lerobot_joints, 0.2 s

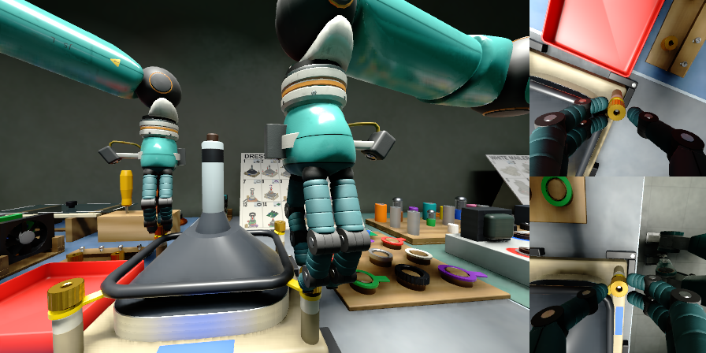R joints 110 55 -66 133 96 -94 -81, 350 -77 106, 0 0 -100, -100 -6 0, 21, tips 0 -20 146, 12 18 146, -12 18 147. L joints 129 61 -97 100 -74 77 79, 526 138 105, 0 1 -100, 95 30 0, 21, tips 0 19 145, 12 -19 147, -12 -19 146. Torso joints 365. Base. Head -7 2. Camera 183 -11 197, 99 -12 -4, -12 -99 0
{"right_j1.pos": 109.7, "right_j2.pos": 55.2, "right_j3.pos": -65.6, "right_j4.pos": 132.6, "right_j5.pos": 95.7, "right_j6.pos": -93.5, "right_j7.pos": -81.0, "right_grip.pos": 16, "right_thumb_x.pos": 0.0, "right_thumb_y.pos": -19.7, "right_thumb_z.pos": 145.5, "right_index_x.pos": 11.5, "right_index_y.pos": 18.0, "right_index_z.pos": 146.3, "right_middle_x.pos": -11.5, "right_middle_y.pos": 18.0, "right_middle_z.pos": 146.8, "left_j1.pos": 129.1, "left_j2.pos": 61.2, "left_j3.pos": -97.0, "left_j4.pos": 99.5, "left_j5.pos": -74.5, "left_j6.pos": 76.7, "left_j7.pos": 79.5, "left_grip.pos": 17, "left_thumb_x.pos": 0.0, "left_thumb_y.pos": 19.5, "left_thumb_z.pos": 145.5, "left_index_x.pos": 11.5, "left_index_y.pos": -18.6, "left_index_z.pos": 146.6, "left_middle_x.pos": -11.5, "left_middle_y.pos": -18.5, "left_middle_z.pos": 146.2, "t1.pos": 365.4, "forward.pos": 0.0, "left.pos": 0.0, "turn_left.pos": 0.0, "pan.pos": -6.9, "tilt.pos": 2.1}

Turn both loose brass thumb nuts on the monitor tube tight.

{"right_j1.pos": 108.5, "right_j2.pos": 54.6, "right_j3.pos": -64.5, "right_j4.pos": 132.5, "right_j5.pos": 95.2, "right_j6.pos": -94.5, "right_j7.pos": -109.9, "right_grip.pos": 16, "right_thumb_x.pos": 0.0, "right_thumb_y.pos": -18.9, "right_thumb_z.pos": 145.4, "right_index_x.pos": 11.5, "right_index_y.pos": 17.7, "right_index_z.pos": 146.2, "right_middle_x.pos": -11.5, "right_middle_y.pos": 17.4, "right_middle_z.pos": 146.7, "left_j1.pos": 131.4, "left_j2.pos": 61.2, "left_j3.pos": -100.3, "left_j4.pos": 99.9, "left_j5.pos": -73.3, "left_j6.pos": 74.7, "left_j7.pos": 107.6, "left_grip.pos": 17, "left_thumb_x.pos": 0.0, "left_thumb_y.pos": 19.2, "left_thumb_z.pos": 145.4, "left_index_x.pos": 11.5, "left_index_y.pos": -18.7, "left_index_z.pos": 146.5, "left_middle_x.pos": -11.5, "left_middle_y.pos": -18.7, "left_middle_z.pos": 146.1, "t1.pos": 365.4, "forward.pos": -0.1, "left.pos": -0.1, "turn_left.pos": 0.0, "pan.pos": -6.9, "tilt.pos": 2.1}
